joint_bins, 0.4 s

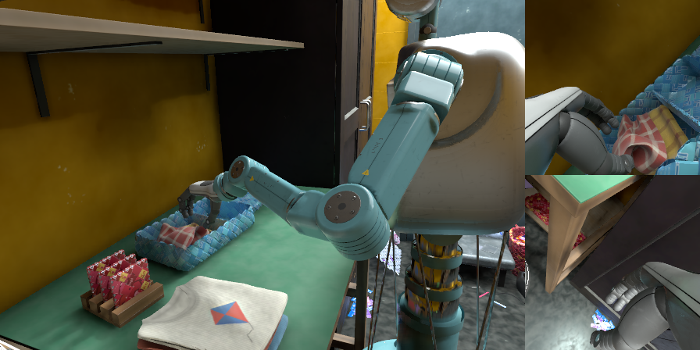R joints 0 93 -74 126 -14 -34 102, 141 -401 733, -34 0 -94, 94 0 -34, 42, tips 15 18 124, 21 75 126, 4 75 125. L joints 27 49 -32 109 18 -45 40, 566 275 895, 39 -6 -92, -91 13 -39, 42, tips 15 -20 124, 21 -76 125, 4 -77 125. Torso joints 310. Base. Camera 83 973 1258, 38 -88 -30, -92 -38 -5

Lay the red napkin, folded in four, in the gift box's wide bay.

128 128 128 128 128 128 128 111 128 128 128 128 128 128 128 128 128 126 128 129 130 124 129 129 89 128 127 128 128 129 128 128 129 128 128 128 128 128
